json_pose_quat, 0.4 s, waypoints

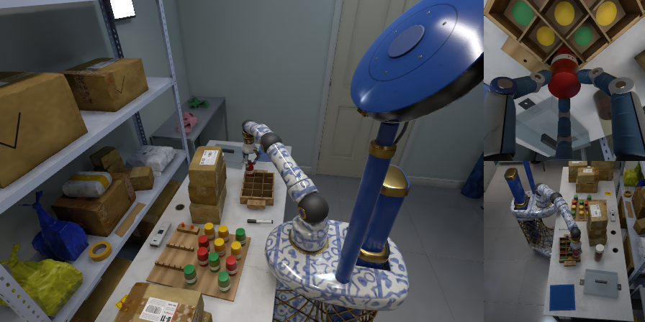R 409 -534 141, 0 -1 -100, 94 35 0, 37, tips 0 -27 146, 23 13 146, -23 13 146. Base. Camera 145 749 1041, 20 -81 -56, -98 -21 -3
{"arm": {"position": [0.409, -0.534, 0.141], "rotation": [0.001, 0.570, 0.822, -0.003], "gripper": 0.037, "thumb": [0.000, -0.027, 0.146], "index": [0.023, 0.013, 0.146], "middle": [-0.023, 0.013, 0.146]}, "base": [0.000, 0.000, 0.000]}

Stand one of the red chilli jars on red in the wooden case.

{"arm": {"position": [0.409, -0.534, 0.105], "rotation": [0.002, 0.570, 0.822, -0.003], "gripper": 0.022, "thumb": [0.000, -0.012, 0.140], "index": [0.004, 0.002, 0.137], "middle": [-0.004, 0.002, 0.137]}}
